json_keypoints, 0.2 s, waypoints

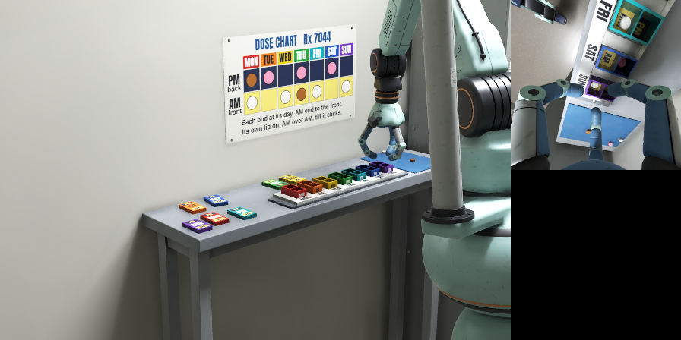R 401 -184 901, 1 -1 -100, 99 -17 1, 40, tips 0 -28 134, 24 14 136, -24 14 136. Base. Camera -861 1261 1416, 75 -60 -28, -63 -78 -2
{"arm": {"points": [399.4, -182.7, 1020.9, 371.1, -179.0, 900.6, 430.1, -188.9, 901.3], "thumb": [0.0, -27.8, 134.0], "index": [24.0, 13.8, 135.5], "middle": [-24.4, 14.1, 135.7]}, "base": [0.0, 0.0, 0.000]}

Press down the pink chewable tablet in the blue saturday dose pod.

{"arm": {"points": [407.9, -183.2, 1025.3, 351.1, -175.8, 904.9, 466.3, -192.5, 905.8], "thumb": [0.0, -57.4, 145.9], "index": [50.6, 28.8, 146.5], "middle": [-50.0, 29.1, 146.6]}, "base": [0.0, -0.1, 0.000]}
